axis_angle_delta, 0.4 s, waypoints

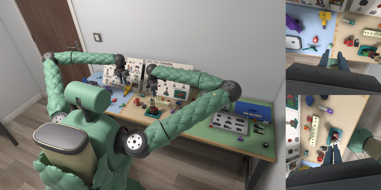R 572 -161 197, 0 0 -100, -91 -42 0, 5. L 637 122 212, 0 0 -100, -16 -99 0, 27. Camera -435 -554 1058, 71 34 -62, 36 -93 -10

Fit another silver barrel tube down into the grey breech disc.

right position: 0.0 0.0 -1.0; rotation: 0.13 0.99 0.00 0.6; gripper: 0.0
left position: 0.0 0.0 0.0
